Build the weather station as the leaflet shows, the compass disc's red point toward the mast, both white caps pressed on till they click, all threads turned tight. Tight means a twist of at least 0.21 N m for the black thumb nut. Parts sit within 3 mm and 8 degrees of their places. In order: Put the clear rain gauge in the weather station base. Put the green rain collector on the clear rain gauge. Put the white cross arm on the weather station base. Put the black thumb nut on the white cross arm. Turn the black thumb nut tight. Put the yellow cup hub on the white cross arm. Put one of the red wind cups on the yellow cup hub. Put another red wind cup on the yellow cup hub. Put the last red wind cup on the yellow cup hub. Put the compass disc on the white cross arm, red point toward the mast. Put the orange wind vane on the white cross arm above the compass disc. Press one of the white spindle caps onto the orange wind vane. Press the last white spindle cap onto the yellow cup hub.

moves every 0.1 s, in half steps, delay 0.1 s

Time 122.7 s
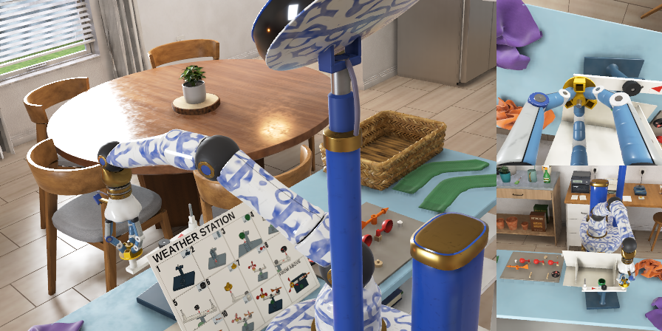C526 R402712586497600497592504540014t500486646i513508645m487508646e471634544

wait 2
Rt500506497i494496497m506496497
Rt500501500i499500500m501500500
Rt500499500i501500500m499500500
R500500500498500500500t500498500i501501500m499501500
Rt500498499i502501499m498501499
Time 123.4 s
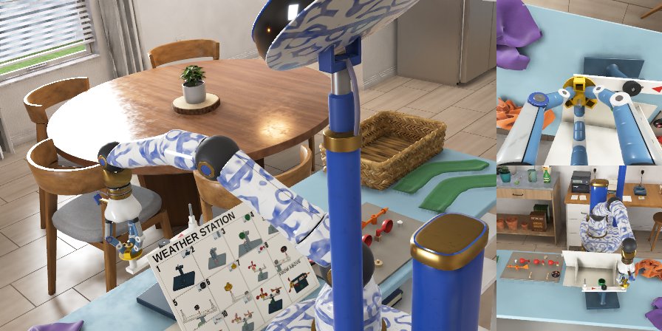C526 R402711586497600497592504540017t500484647i515508646m486508647e471634544

Rt500497500
Rt500492500i506504500m494504500
Rt500491500i507504501m493504501
Rt500494500i505503501m495503501
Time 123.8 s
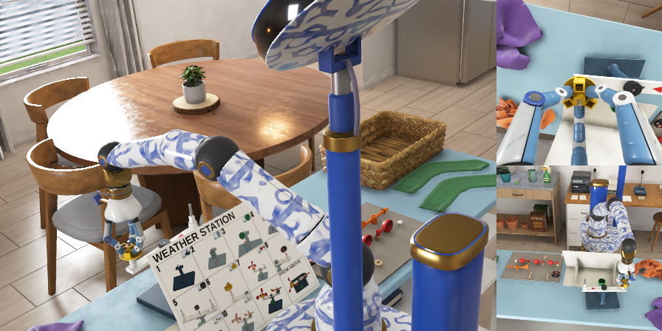C526 R402712586497600496592504540026t500479646i518511645m482510646e471635544

Rt500499500i501501501
hold
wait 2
R502486500t500498500i502501500m499501500
R502472500
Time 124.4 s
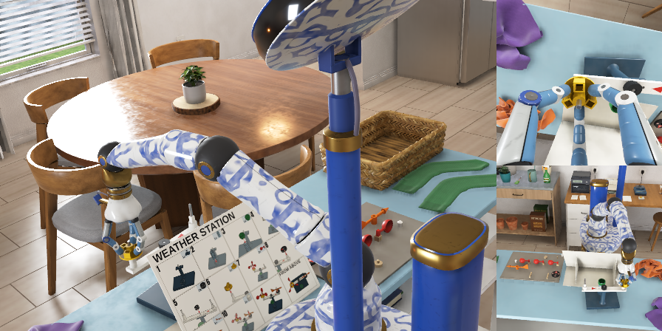C526 R402712586497600496592504540033t500476646i521512647m479512647e471635544

R500458500
R504448502500498500500m499500500
R525442511500490500500
R551442523500480500500
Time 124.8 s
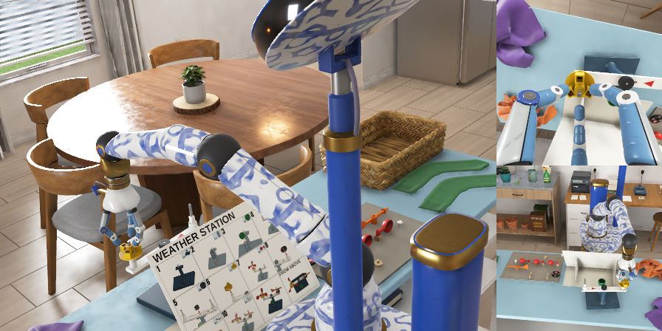C526 R403703587497600496592504540036t500474646i523513647m478513647e472633544

R580452536500472500500
R602466549500468498500
R609478552500466498500
R613484554500466500500
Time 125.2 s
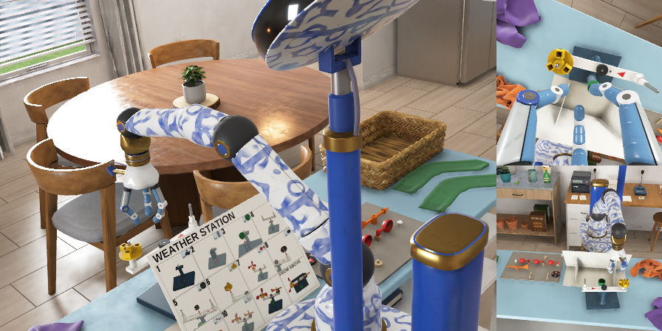C526 R419693594498600496582504557036t500474646i523513647m477513647e483623545

R613488552500466500500
R613490552500466498500
R614490550500466498500
R614490548500468498500
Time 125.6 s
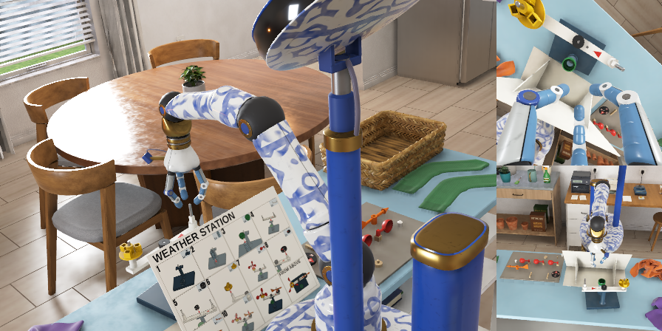C526 R444690606498600496564504577036t500474646i523513647m477513647e496616546

R618490544500468498500
R618490538500466500500
R618490532502466500500
R619490528502466498500
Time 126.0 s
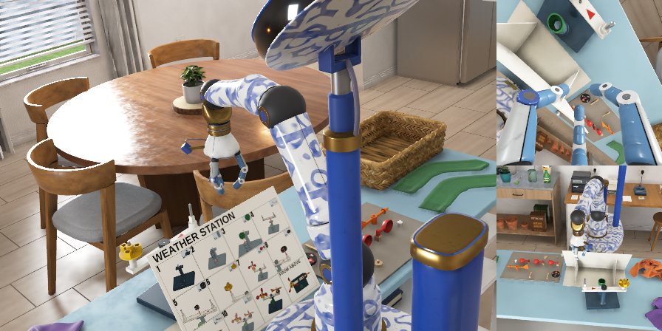C526 R469688616499600497543504590036t500474646i523513647m477513647e507612547

R621490522500466498500
R623492518500466500500
R624492512500466500500
R624490510500466498500
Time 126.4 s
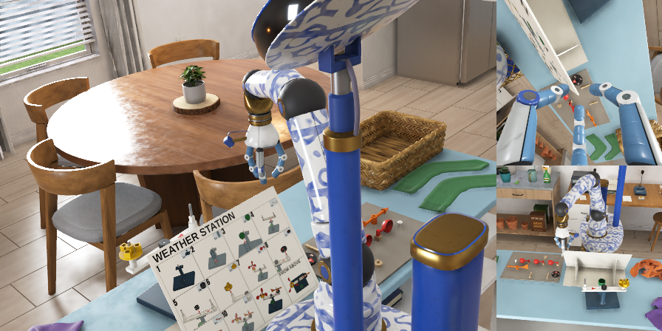C526 R496686622499600498518502598036t500474646i523513647m477513647e517608546

R622492508500468498500
R622496506502466500500
R622510506502466500500
R618528506500466500500
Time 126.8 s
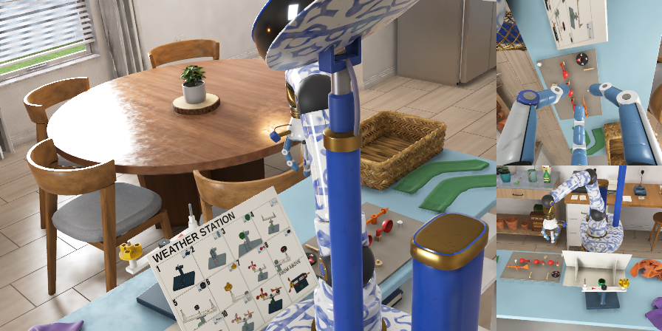C526 R523685624500600498492501600036t500474646i523513647m477513647e525607545

R602556507500466500500
R584580506502466498500
R558600503502466498500
R536614502500466500500
